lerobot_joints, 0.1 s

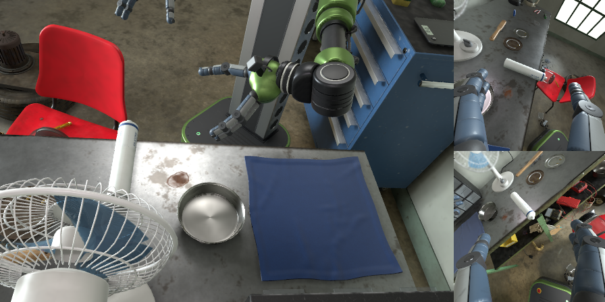R joints -11 -4 109 62 -66 68, 556 -7 240, 65 37 -66, 24 -93 -29, 126, tips 0 -75 146, 12 74 147, -12 74 147. L joints 30 23 67 74 -111 27, 642 296 232, 63 -57 -53, -54 -81 23, 126, tips 0 75 145, 12 -74 147, -12 -74 147. Torso joints 836. Camera 1056 613 726, -54 -33 -78, -66 74 14
{"right_j1.pos": -10.5, "right_j2.pos": -4.5, "right_j3.pos": 108.5, "right_j4.pos": 61.8, "right_j5.pos": -65.7, "right_j6.pos": 68.2, "right_grip.pos": 100, "right_thumb_x.pos": 0.0, "right_thumb_y.pos": -74.8, "right_thumb_z.pos": 145.6, "right_index_x.pos": 11.5, "right_index_y.pos": 73.6, "right_index_z.pos": 146.7, "right_middle_x.pos": -11.5, "right_middle_y.pos": 73.6, "right_middle_z.pos": 146.7, "left_j1.pos": 29.5, "left_j2.pos": 23.3, "left_j3.pos": 67.4, "left_j4.pos": 74.2, "left_j5.pos": -111.0, "left_j6.pos": 26.8, "left_grip.pos": 100, "left_thumb_x.pos": 0.0, "left_thumb_y.pos": 75.2, "left_thumb_z.pos": 145.4, "left_index_x.pos": 11.5, "left_index_y.pos": -74.1, "left_index_z.pos": 146.5, "left_middle_x.pos": -11.5, "left_middle_y.pos": -74.1, "left_middle_z.pos": 146.5, "t1.pos": 835.9}

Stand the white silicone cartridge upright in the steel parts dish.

{"right_j1.pos": -10.5, "right_j2.pos": -3.9, "right_j3.pos": 111.5, "right_j4.pos": 60.5, "right_j5.pos": -67.4, "right_j6.pos": 71.6, "right_grip.pos": 100, "right_thumb_x.pos": 0.0, "right_thumb_y.pos": -74.8, "right_thumb_z.pos": 145.6, "right_index_x.pos": 11.5, "right_index_y.pos": 73.6, "right_index_z.pos": 146.8, "right_middle_x.pos": -11.5, "right_middle_y.pos": 73.6, "right_middle_z.pos": 146.8, "left_j1.pos": 29.6, "left_j2.pos": 23.4, "left_j3.pos": 67.1, "left_j4.pos": 74.2, "left_j5.pos": -111.0, "left_j6.pos": 26.7, "left_grip.pos": 100, "left_thumb_x.pos": 0.0, "left_thumb_y.pos": 75.2, "left_thumb_z.pos": 145.4, "left_index_x.pos": 11.5, "left_index_y.pos": -74.1, "left_index_z.pos": 146.5, "left_middle_x.pos": -11.5, "left_middle_y.pos": -74.1, "left_middle_z.pos": 146.5, "t1.pos": 816.3}
